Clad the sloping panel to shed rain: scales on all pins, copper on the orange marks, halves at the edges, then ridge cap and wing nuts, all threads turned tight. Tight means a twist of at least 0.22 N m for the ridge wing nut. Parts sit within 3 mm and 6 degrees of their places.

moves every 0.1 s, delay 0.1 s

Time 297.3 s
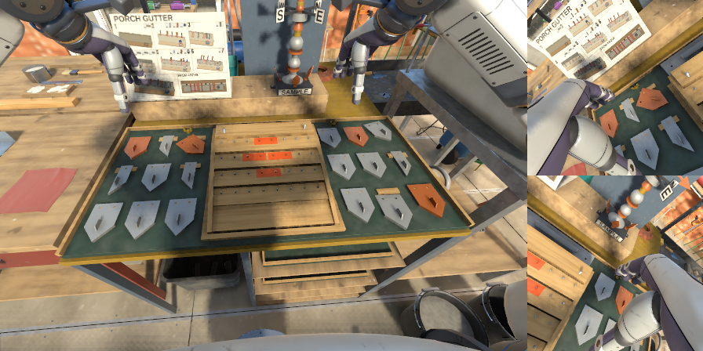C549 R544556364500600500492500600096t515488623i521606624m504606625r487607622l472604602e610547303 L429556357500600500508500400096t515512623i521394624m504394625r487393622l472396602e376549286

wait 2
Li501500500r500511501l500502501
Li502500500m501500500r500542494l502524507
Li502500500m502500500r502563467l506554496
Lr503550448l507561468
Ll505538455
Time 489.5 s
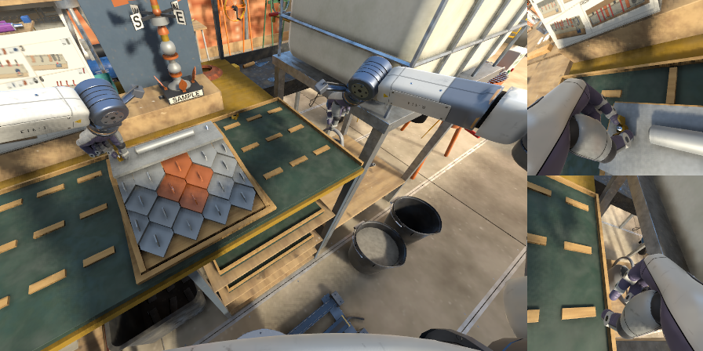C549 R553604395500600500497500600006t515532624i515562625m506544575r490540566l479539560e607547305 L394605360500600499595500468007t523468623i516437625m507455563r490457556l478458551e376534282

L509472493500504500500t494506501m500503506r500503505l501502506
L520465487499512500500t495504500m500501507r500501506l500501504
L533468481500520500500m500500504r500500504l500500503
L542475476500525500500t498501500m500499504r500500504l500500502
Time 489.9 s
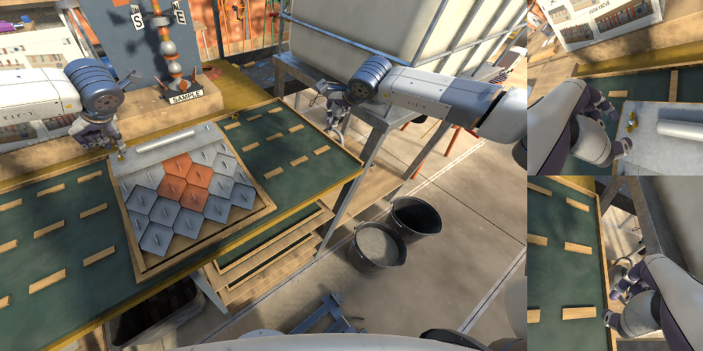C549 R554603395500600500497500600006t515532624i515562625m506544575r490540566l479539560e607547305 L399594356500600499592500461016t517475624i515430625m507457571r490460562l478460557e376530281

L545480473500527499500r500500502
L546481473500527499500r500500502l501500501e495489486
L546481473500527499500m499500502r500500501l501500501
L543482475500526499500t499500500
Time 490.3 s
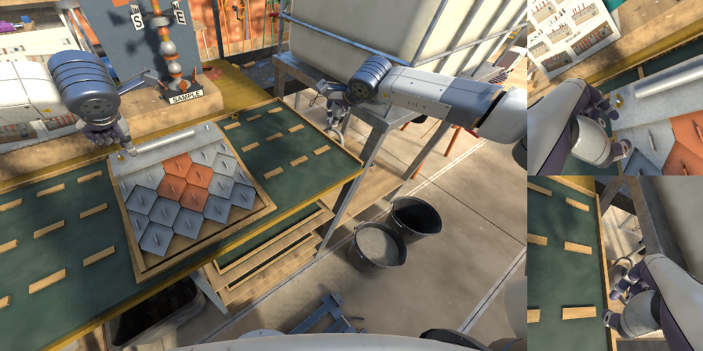C549 R554603395500600500497500600006t515532624i515562625m506544575r490540566l479539560e607547306 L420584344500600500568500426018t516476624i515430625m507457574r490460566l479460559e373525273

L527489484500516499500l500501501
L511496494
L501500500499501500500
hold
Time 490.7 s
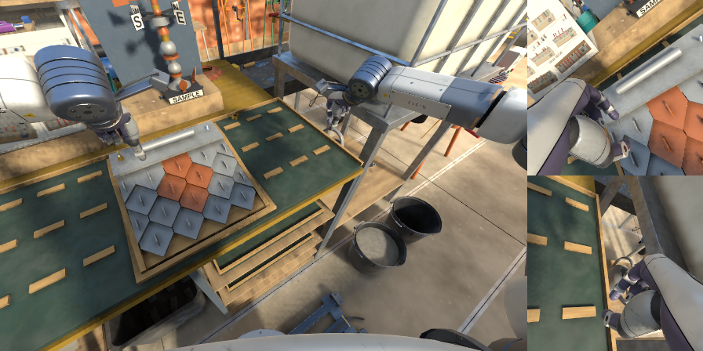C549 R554603395500600500497500600006t515532624i515562625m506544575r490540566l479539560e607547306 L427581340500600500557500418018t515476624i515430625m506457574r490460566l478461560e372524272

hold
hold
R499491482500505500500
R498482464500511500500
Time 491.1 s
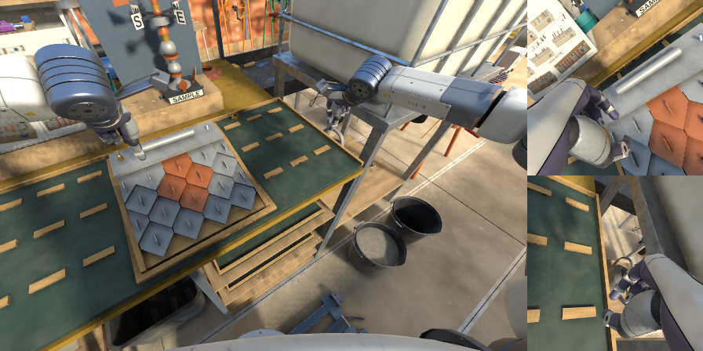C549 R553603394500600500497500600006t515532624i515562625m506544575r490540566l479539560e607547306 L427581340500600500556500417018t515476624i515430625m506457574r490460566l478461560e372523272

R497477453500514500500 L500500499
R498477453500514500500
R498478453499514500500
R498478455499514500500
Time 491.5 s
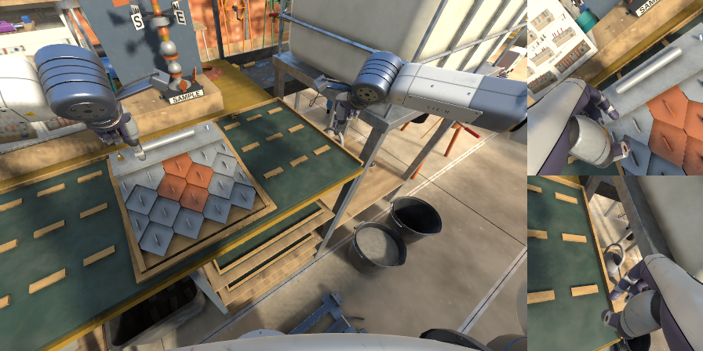C549 R553594377500600501516499599006t515531624i515562625m506544575r490540566l479539560e613543300 L427581340500600500556500417018t515476624i515430625m506457574r490460566l478461560e372524272

R497478455499514500500
R497478454499514500500e506486491
R497478453499514500500
R498479456499513500500
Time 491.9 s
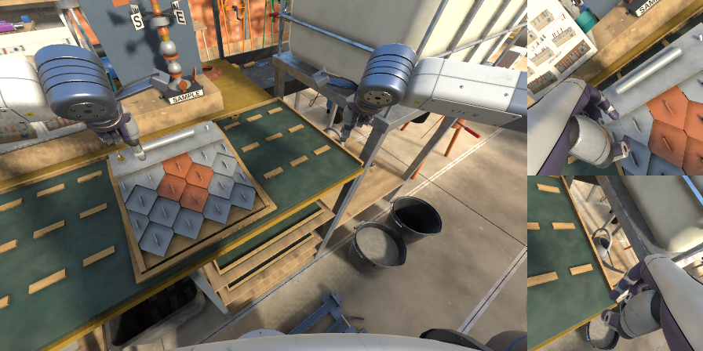C549 R551585358499600501534499594006t515531624i515562625m506544575r490540566l479539560e617539295 L427581340500600500556500417018t515476624i515430625m506457574r490460566l478461560e372524272

R499486472499508500500
R500495489
hold
hold
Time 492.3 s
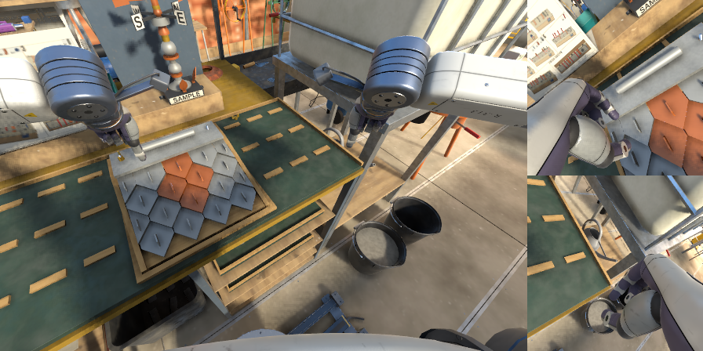C549 R551581349499600501543500590006t515531624i515562625m506544575r490540566l479539560e618536293 L427581340500600500556500417018t515476624i515430625m506457574r490460566l478461560e372524272

R500500500
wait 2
R499499500
R499499500
hold
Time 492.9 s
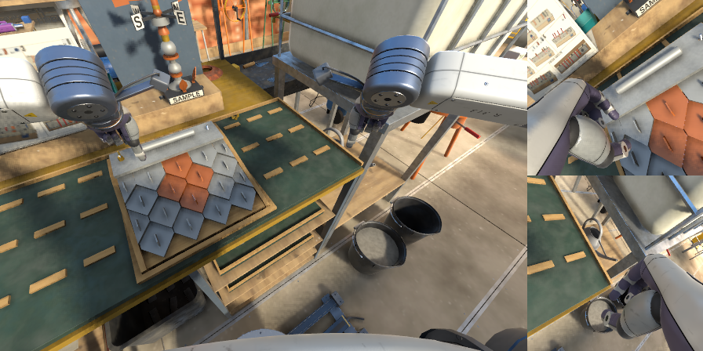C549 R551581349499600500543500590006t515531624i515562625m506544575r490540566l479539560e617536293 L427581340500600500556500417018t515476624i515430625m506457574r490460566l478461560e372524272

hold
B500500503
B500500510
B500500521
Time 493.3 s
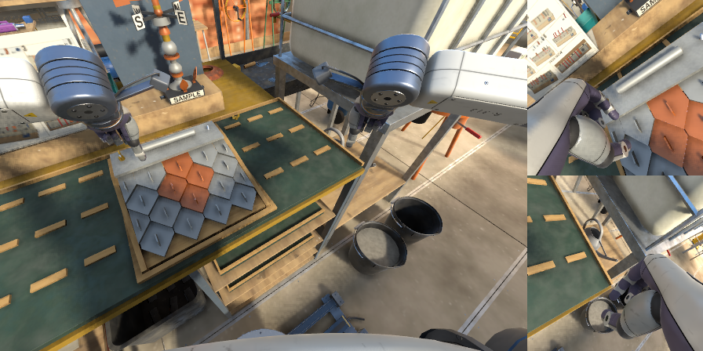C549 R551581349499600500543500590006t515531624i515562625m506544575r490540566l479539560e617536293 L427581340500600500556500417018t515476624i515430625m506457574r490460566l478461560e372524272

B500500532
B500500542
B500500551
B500500558
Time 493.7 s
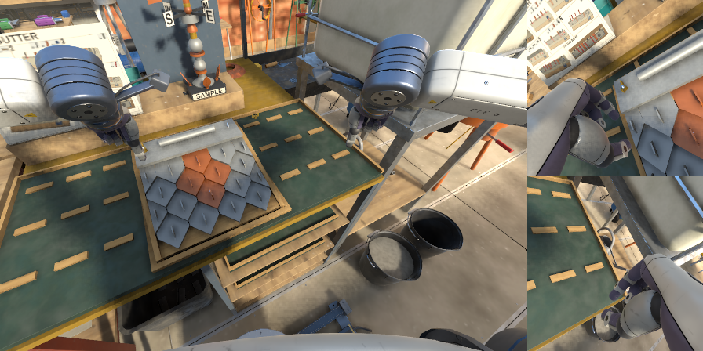C549 R551581349499600500543500590006t515531624i515562625m506544575r490540566l479539560e619536291 L427581340500600500556500417018t515476624i515430625m506457574r490460566l478461560e373524275

B500500565
B500500570
B500500575
B500500577
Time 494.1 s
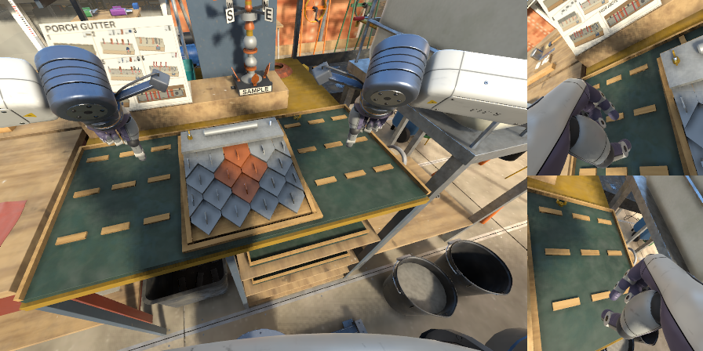C549 R551581349499600500543500590006t515531624i515562625m506544575r490540566l479539560e617536293 L427582340500600500556500417018t515476624i515430625m506457574r490460566l478461560e372524272

B500500578
B500500577
B500500573
L501500500500500500500 B500500571
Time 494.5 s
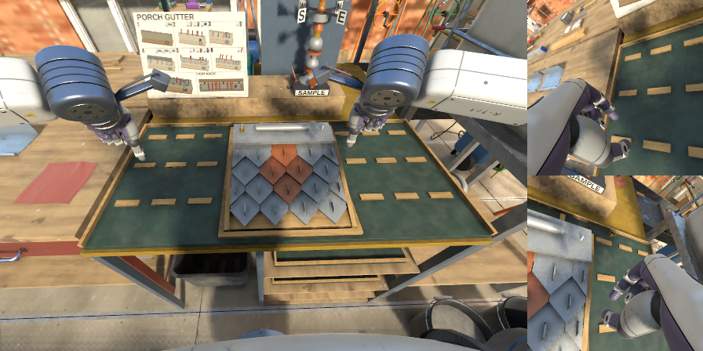C549 R551581349500600500543500590006t515531624i515562625m506544575r490540566l479539560e620536290 L427582340500600500556500417018t515476624i515430625m506457574r490460566l478461560e374524276

B500500566
B500500558
B500500550
B500500541
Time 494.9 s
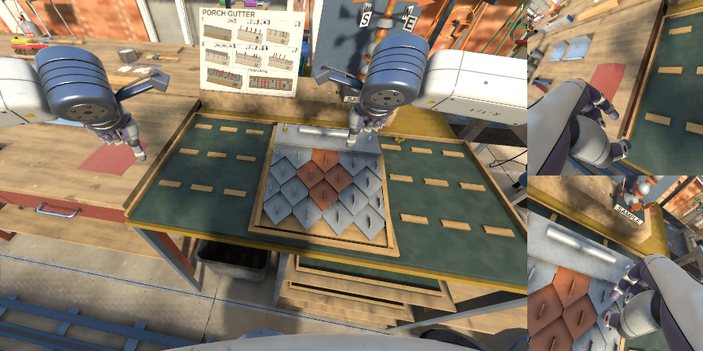C549 R551581349500600500543500590006t515531624i515562625m506544575r490540566l479539560e618536293 L427582340501600500556500417018t515476624i515430625m506457574r490460566l478461560e373524272

B500500532
B500500520
B500500510
hold
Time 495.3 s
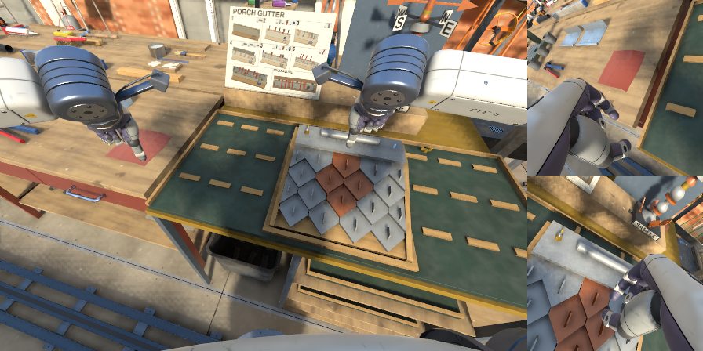C549 R551581349500600500543500590006t515531624i515562625m506544575r490540566l479539560e618536293 L427582340501600500556500417018t515476624i515430625m506457574r490460566l478461560e373524273

hold
hold
hold
hold
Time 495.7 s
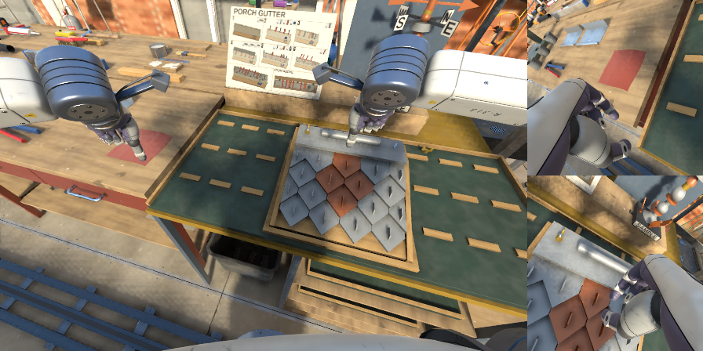C549 R551581349499600500543500590006t515531624i515562625m506544575r490540566l479539560e617536293 L427582340500600500556500417018t515476624i515430625m506457574r490460566l478461560e372524272

R519505508500502500500
R539510517500504500500
R551512522500505500500
R552512522500504500500
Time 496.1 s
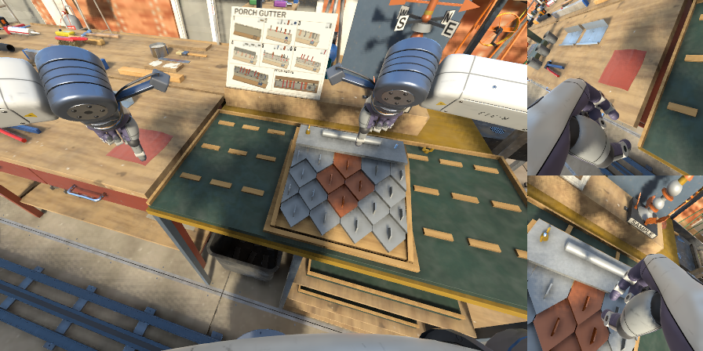C549 R560583353499600500546500589006t515531624i515562625m506544575r490540566l479539560e621538290 L427582340500600500556500417018t515476624i515430625m506457574r490460566l478461560e373524272

R550512522500504500500
R549512521500505500500
R549512522501505500500
R549513522501505499500
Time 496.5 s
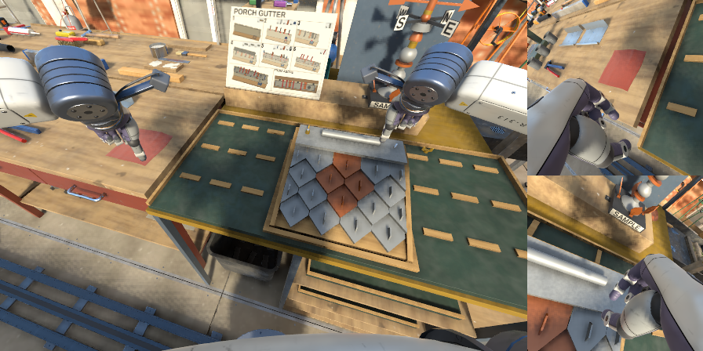C549 R581588362499600499552501586006t515531624i515562625m506544575r490540566l479539560e627543282 L427582340500600500556500417018t515476624i515430625m506457574r490460566l478461560e372524272

R550512522501504499500e505503491
R550512521500504500500
R549511521501505500500
R549513521501505500500
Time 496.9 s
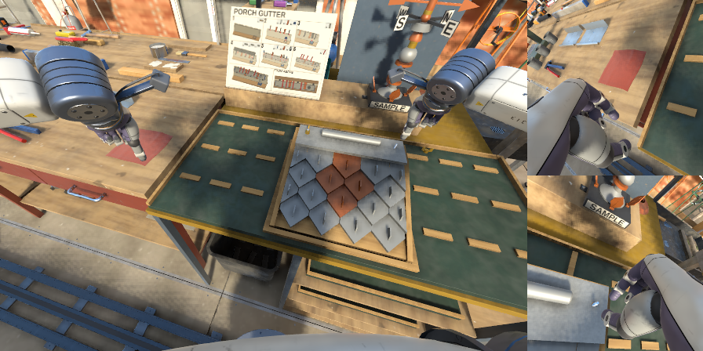C549 R601593370499600499557501582006t515531624i515562625m506544575r490540566l479539560e629545278 L427582340500600500556500417018t515476624i515430625m506457574r490460566l478461560e372524272

R548514522501505499500
R548517521500504499500
R546521521500504500500
R545525520500504500500
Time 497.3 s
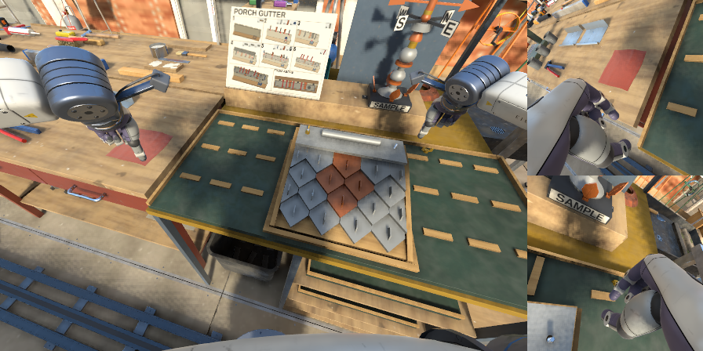C549 R620599379500600500562501579006t515531624i515562625m506544575r490540566l479539560e629547278 L427582340500600500556500417018t515476624i515430625m506457574r490460566l478461560e372524272

R543527520501505500500
R543528519501505499500
R543528520501504499500e487509521
R541528519500504499500e483509525
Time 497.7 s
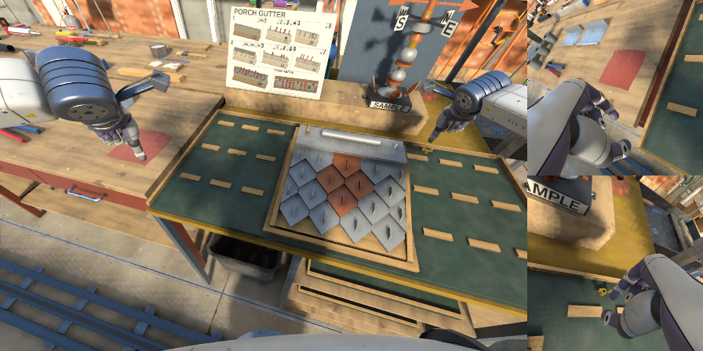C549 R638610386500600500567501574006t515531624i515562625m506544575r490540566l479539560e626550284 L427582340500600500556500417018t515476624i515430625m506457574r490460566l478461560e372524272

R535530517500503500500
R527528513501503500500
R515519508
R505508503
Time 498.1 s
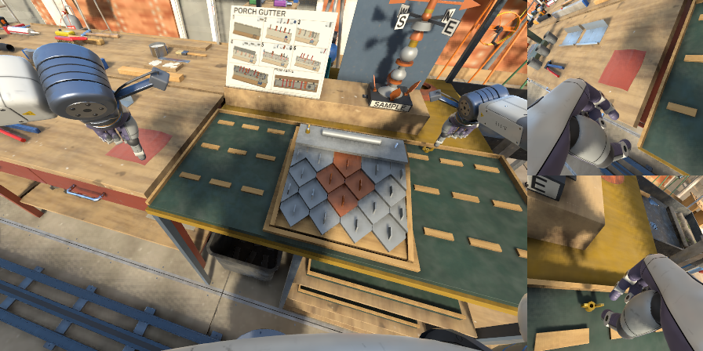C549 R652621392499600500570501571006t515531624i515562625m506544575r490540566l479539560e619555294 L427581340500600500556500417018t515476624i515430625m506457574r490460566l478461560e372523272

hold
hold
hold
hold
hold
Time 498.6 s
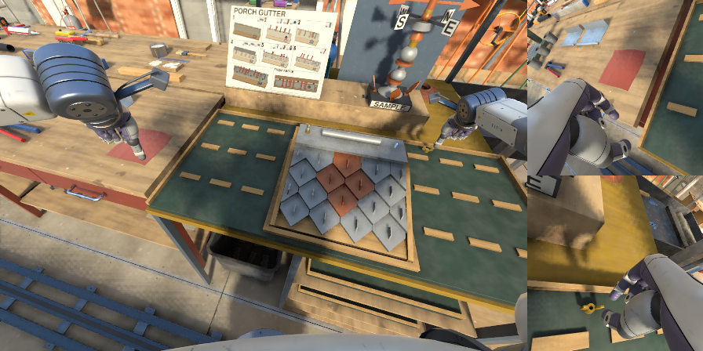C549 R652621393500600500570500571006t515531624i515562625m506544575r490540566l479539560e618556295 L427581340500600500556500417018t515476624i515430625m506457574r490460566l478461560e372523272

R500500501
R501500501
hold
hold
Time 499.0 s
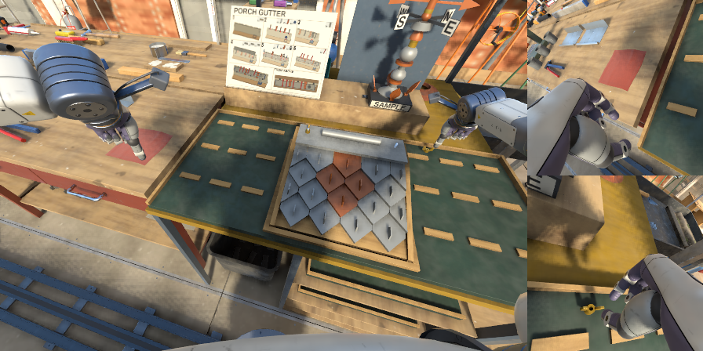C549 R652621393500600500570500571006t515531624i515562625m506544575r490540566l479539560e617556296 L427581340500600500556500417018t515476624i515430625m506457574r490460566l478461560e372523272

hold
R498506501
R497511501
R498512501
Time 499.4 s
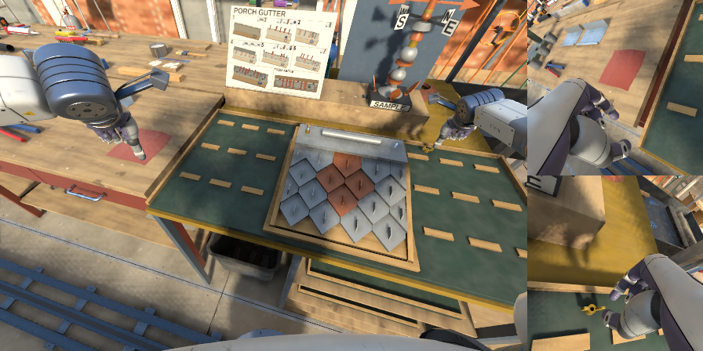C549 R652623393500600500570500571006t515531624i515562625m506544575r490540566l479539560e617557296 L427581340500600500556500417018t515476624i515430625m506457574r490460566l478461560e372523272

R500510500
R500508500
R500507500
R500505500
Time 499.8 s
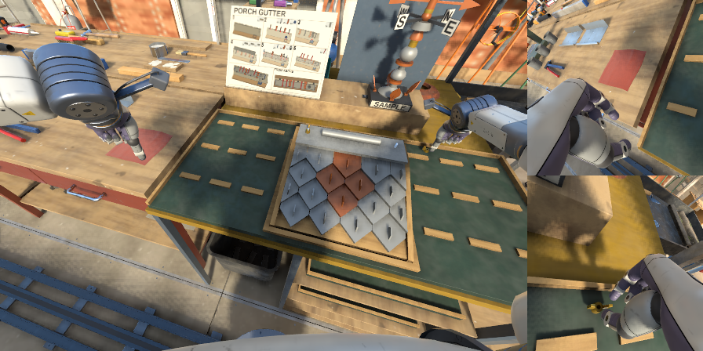C549 R652627393500600500570500571006t515531624i515562625m506544575r490540566l479539560e616558297 L427581340500600500556500417018t515476624i515430625m506457574r490460566l478461560e372523272

hold
hold
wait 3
R500499499
hold
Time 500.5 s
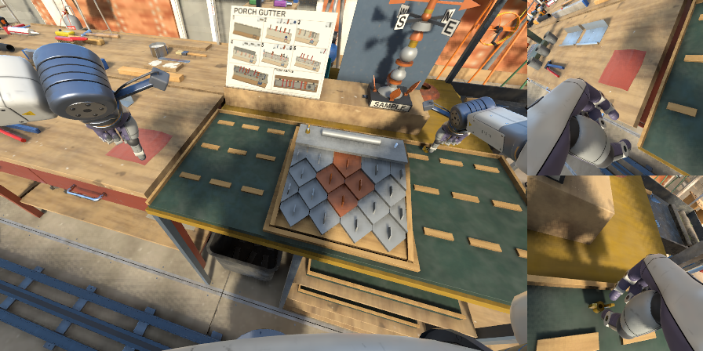C549 R652628393500600500570500571006t515531624i515562625m506544575r490540566l479539560e616559297 L427581340500600500556500417018t515476624i515430625m506457574r490460566l478461560e372523272

hold
hold
R500502500500499499500t500504500i500497500
R501504501
Rt500504500i500497500
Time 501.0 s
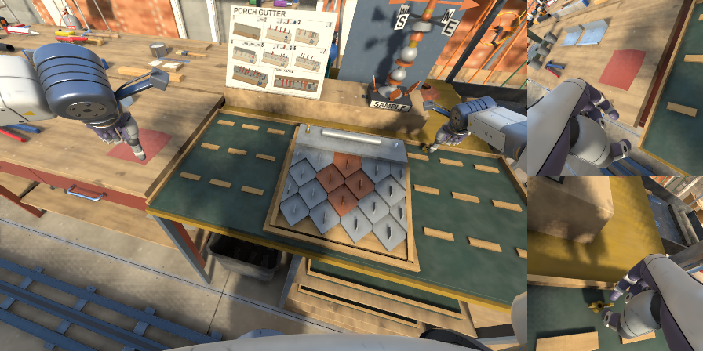C549 R652628393500600500570500572005t515532624i515561625m506544575r490540566l479539560e616559297 L427581340500600500556500417018t515476624i515430625m506457574r490460566l478461560e372523272

Rt500504500i501496500
hold
Rt500504500i500496500
Rt500504500i500496500
